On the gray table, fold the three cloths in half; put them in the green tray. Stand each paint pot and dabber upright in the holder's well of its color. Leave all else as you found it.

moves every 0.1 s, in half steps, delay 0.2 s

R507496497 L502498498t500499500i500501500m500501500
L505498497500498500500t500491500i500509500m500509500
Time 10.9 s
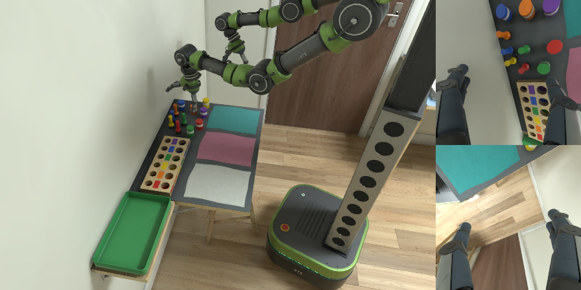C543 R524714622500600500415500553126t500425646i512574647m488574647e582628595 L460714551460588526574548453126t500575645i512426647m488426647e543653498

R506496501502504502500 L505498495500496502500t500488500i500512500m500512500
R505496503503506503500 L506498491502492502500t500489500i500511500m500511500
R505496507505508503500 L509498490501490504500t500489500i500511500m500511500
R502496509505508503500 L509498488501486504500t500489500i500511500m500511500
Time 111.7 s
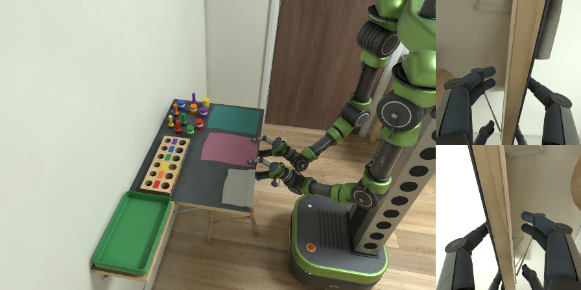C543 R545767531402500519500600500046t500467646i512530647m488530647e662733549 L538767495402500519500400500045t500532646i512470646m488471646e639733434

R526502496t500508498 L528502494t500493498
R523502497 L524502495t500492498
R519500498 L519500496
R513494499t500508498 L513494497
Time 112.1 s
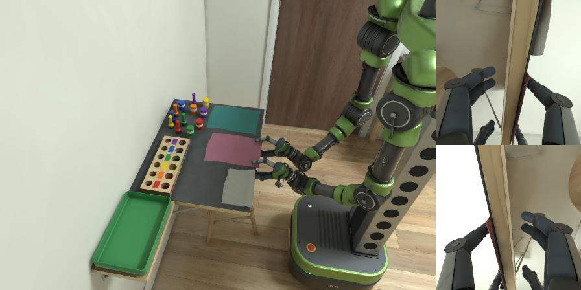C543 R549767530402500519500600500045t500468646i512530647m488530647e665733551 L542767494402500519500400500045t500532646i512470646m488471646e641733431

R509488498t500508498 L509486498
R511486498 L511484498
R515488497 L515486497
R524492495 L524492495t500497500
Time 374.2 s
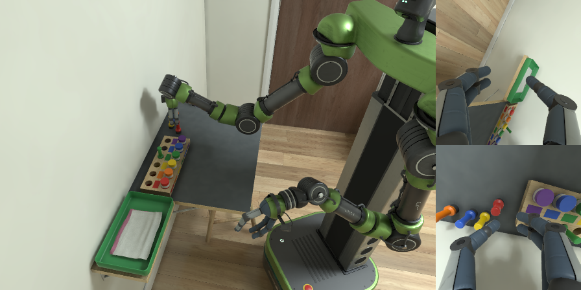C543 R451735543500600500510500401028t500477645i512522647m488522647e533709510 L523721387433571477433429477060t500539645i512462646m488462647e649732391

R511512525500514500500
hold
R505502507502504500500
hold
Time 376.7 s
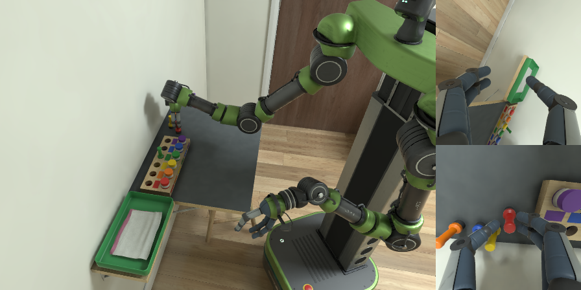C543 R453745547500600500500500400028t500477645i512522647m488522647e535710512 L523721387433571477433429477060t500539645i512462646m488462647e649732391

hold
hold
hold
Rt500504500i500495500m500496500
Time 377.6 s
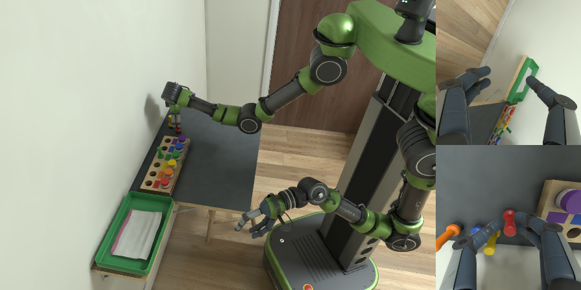C543 R453747547500600500500500400019t500481645i512517647m488517647e535710512 L523721387433571477433429477060t500539645i512462646m488462647e649732391

Rt500504500i500494500m500495500
Rt500504500i500494500m500495500
Rt500504500i500494500m500495500
Rt500501500i500498499m500499499
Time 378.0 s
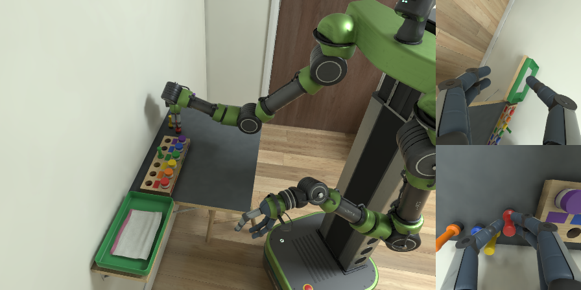C543 R453747547500600500500500400009t500485645i512511647m488512647e535710512 L523721387433571477433429477060t500539645i512462646m488462647e649732391

Rt500504498i500497498m500497498
Rt500507497i500495497m500495497
Rt500508496i500494497
Rt500507497m500494498
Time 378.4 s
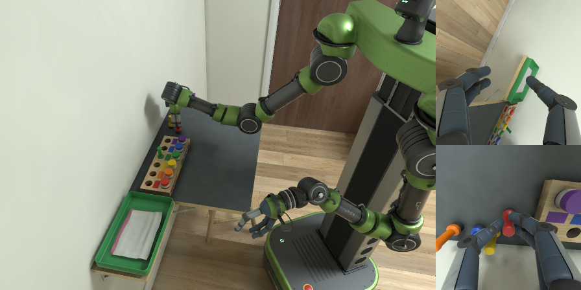C543 R453747547500600500500500400007t500486645i512509647m488511647e535710512 L523721387433571477433429477060t500539645i512462646m488462647e649732391

hold
hold
hold
hold
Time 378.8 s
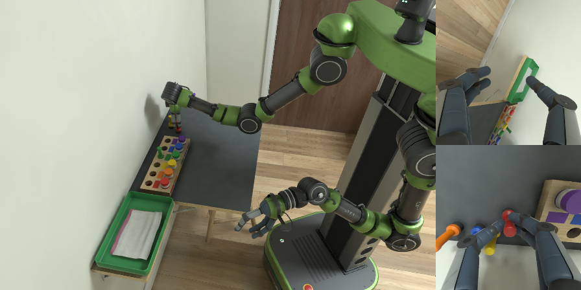C543 R453747547500600500500500400005t500487645i512509646m488511646e535710512 L523721387433571477433429477060t500539645i512462646m488462647e649732391

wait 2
R502488498
R502478498
R502466498
R502458498
R503448497500498500500
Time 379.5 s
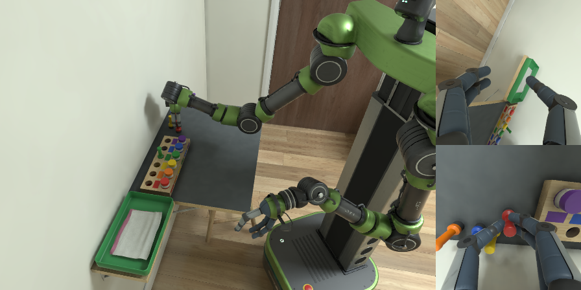C543 R453746547500600500500500400005t500487645i512509646m488511646e535710512 L523721387433571477433429477060t500539645i512462646m488462647e649732391

R501440494500496500500
R497436477498490500500
R491436457498484500500
R486440435498482500500
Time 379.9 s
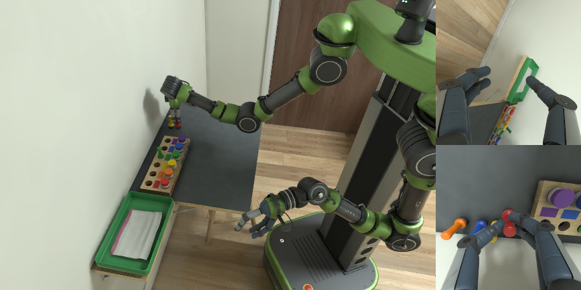C543 R453737547500600500502500400005t500487645i512508646m488511647e533708512 L523721387433571477433429477060t500539645i512462646m488462647e649732391

R481446420500480500500
R480454409500482500500
R477462402498482502500
R476470398498480502500
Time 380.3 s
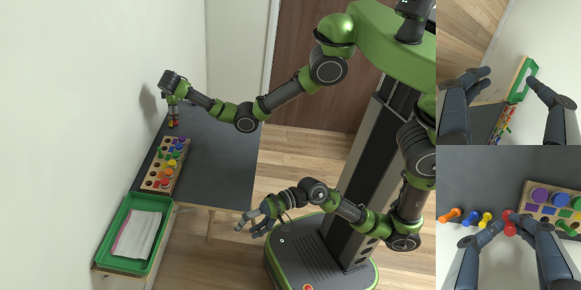C543 R450729539500600500510500401005t500487645i512508646m488511647e531707509 L523721387433571477433429477060t500539645i512462646m488462647e649732391

R477480396498478502500
R477488394498478500500
R477494394498476500500
R475496394498476502500
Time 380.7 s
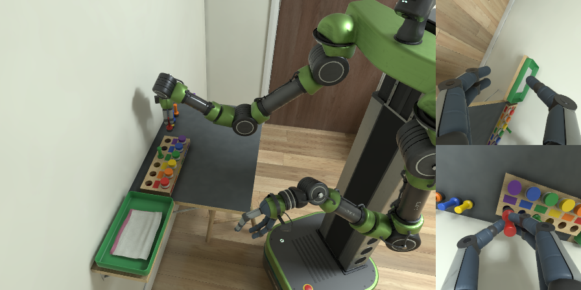C543 R446723520499600499523499403005t500487645i512508646m488511647e528705500 L523721387433571477433429477060t500539645i512462646m488462647e649732391

R475496396498476502500
R475498396498476502500
R477498394498476502500
R477498396498476502500
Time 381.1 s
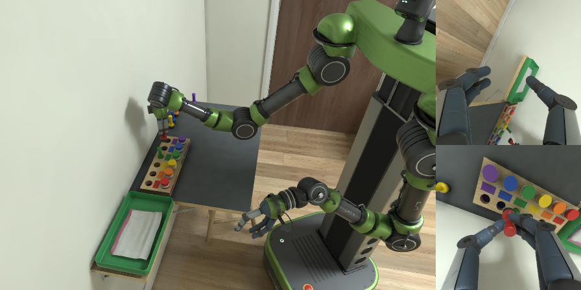C543 R441723503499600498536498407005t500487645i512508646m488511647e526702493 L523721387433571477433429477060t500539645i512462646m488462647e649732391

R478498399498476502500
R479502405498478502500
R480506409498480502500
R480512415500484502500
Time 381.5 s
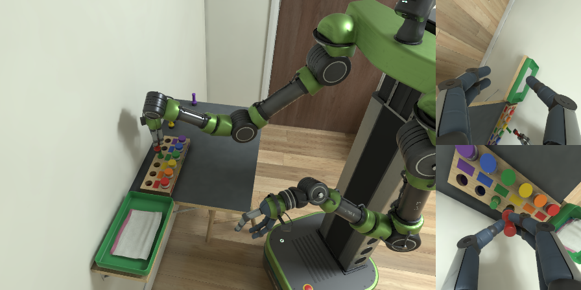C543 R437723486500600497548497412005t500487645i512508646m488511646e524699486 L523721386433571477433429477060t500539645i512462646m488462647e649732391

R483518422500486502500m500493497
R483520430500486502500
R486524435498486502500
R488526444498486502500
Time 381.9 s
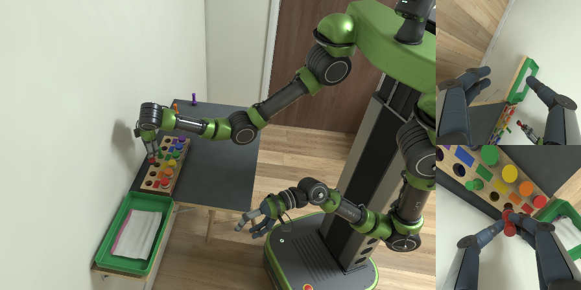C543 R433726473499600497556497417005t500487645i512508646m488511646e523696480 L523721386433571477433429477060t500539645i512462646m488462647e649732391

R490528453498486502500
R493532468498488502500
R497536479500490502500
R498538489
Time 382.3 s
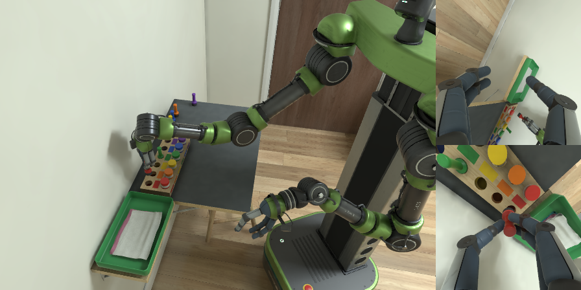C543 R431730464499600496562497421005t500487645i512508646m488511646e523695477 L523721386433571477433429477060t500539645i512462646m488462647e649732391

R501534496500496500500
R502530498
R502524500
hold
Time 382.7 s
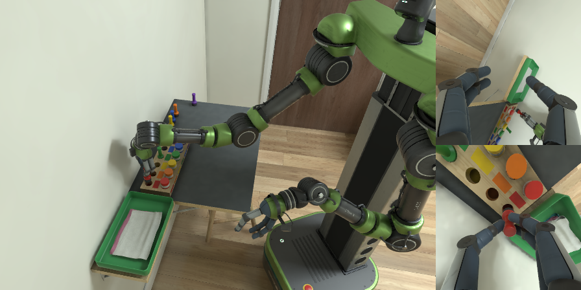C543 R430736462500600496565497424005t500487645i512508646m488511646e524696476 L523721386433571477433429477060t500539645i512462646m488462647e649732391

hold
hold
hold
hold
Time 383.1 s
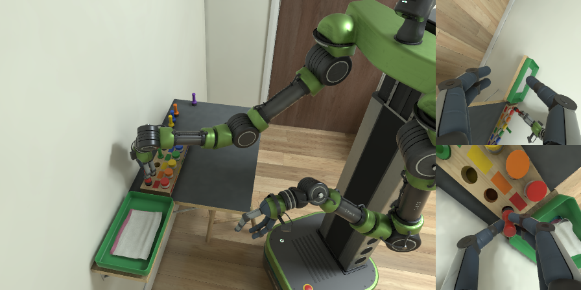C543 R430739462500600495566497425005t500487645i512508646m488511646e524696476 L523721386433571477433429477060t500539645i512462646m488462647e649732391

hold
hold
R502500502
hold
hold
R502498500
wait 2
R502498500
hold
R502500502
hold
R502502500
R502502500
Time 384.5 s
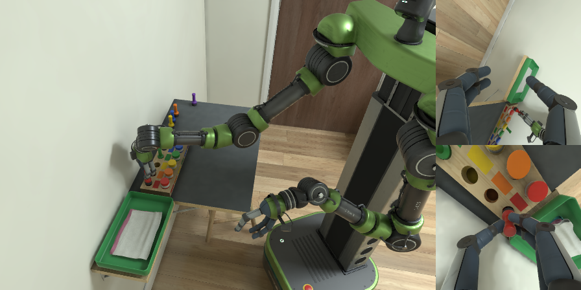C543 R430739462500600495566497425005t500487645i512508646m488511646e524696476 L523721386433571477433429477060t500539645i512462646m488462647e649732391

R502504500
R502506500
R502508500
R504508501
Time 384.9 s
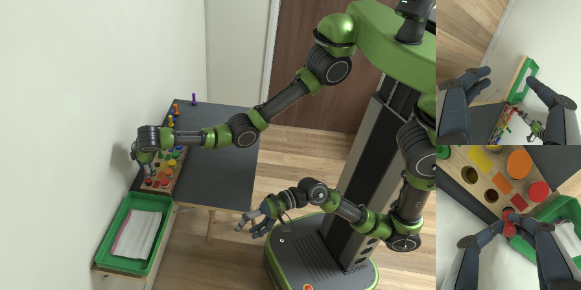C543 R430740462500600495566497425005t500487645i512508646m488511646e524696477 L523721386433571477433429477060t500539645i512462646m488462647e649732391

R504510501
R502510500
R502512500
R502512500
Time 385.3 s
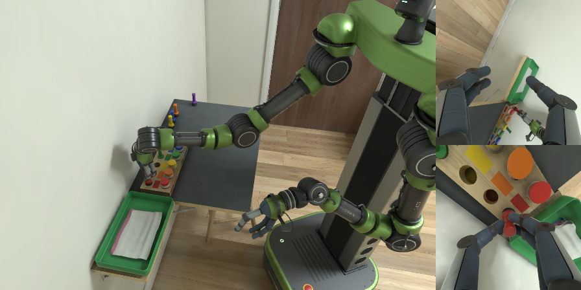C543 R430742462500600495566497425005t500487645i512508646m488511646e524697477 L523721386433571477433429477060t500539645i512462646m488462647e649732391

R502510500
R502508500
hold
R502504500
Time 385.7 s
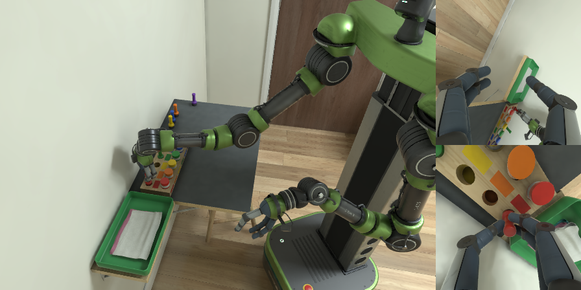C543 R430744462500600495566497425005t500487645i512508646m488511646e524697477 L523721386433571477433429477060t500539645i512462646m488462647e649732391

hold
hold
hold
hold
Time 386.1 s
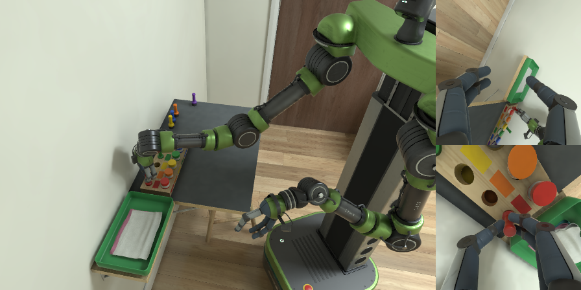C543 R430745462500600495566497425005t500487645i512508646m488511646e524697477 L523721386433571477433429477060t500539645i512462646m488462647e649732391

Rt500503499i500497499m500496499
Rt500499500i500499500m500499500
Rt500498500i500502500m500502500
Rt500497500i500503500m500503500
Rt500497500i500504500m500504500
Rt500492500i500512500m500509500
Rm500509500
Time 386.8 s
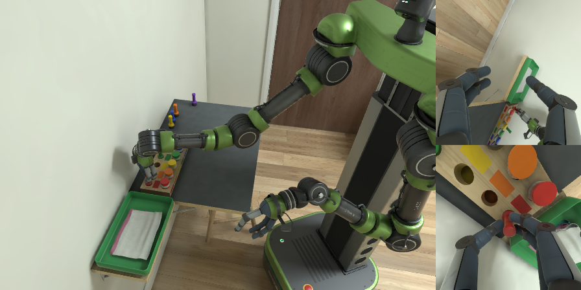C543 R430745462500600495566497425011t500484645i512511647m488513647e524697477 L523721386433571477433429477060t500539645i512462646m488462647e649732391

Rm500507500
hold
Rt500499501
hold
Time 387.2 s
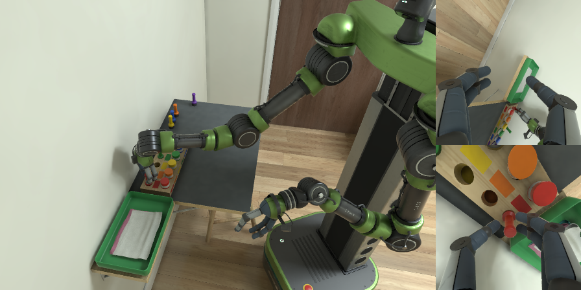C543 R430745462500600495566497425027t500477645i512521647m488522647e524697477 L523721386433571477433429477060t500539645i512462646m488462647e649732391

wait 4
R502496500
R502494500
R502492500
R502488498
R502482498
R502476498
